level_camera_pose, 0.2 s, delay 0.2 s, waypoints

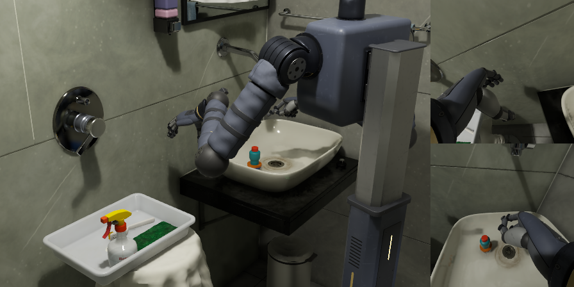R 245 672 1868, -54 83 -14, -42 -12 90, 0, tips 33 78 94, 28 107 124, 5 40 64, -10 38 58, -22 37 55. L -100 671 1714, -10 95 30, 91 20 -35, 80, tips 15 2 124, 21 -93 125, 4 -94 125, -12 -93 122, -28 -96 106. Base. Camera 1622, 0 38 93, 100 0 0
R561668717446583486458488590000t500500500i500500500m500500500r500500500l500500500 L475668678490595530591520465080t500500500i500500500m500500500r500500500l500500500 B500500500

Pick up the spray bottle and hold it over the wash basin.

R561667705430564469477520595000i501504498m500500501 L467671652474589538596526506067t500492501i500505500m500503500r500502500l500504502 B500500499
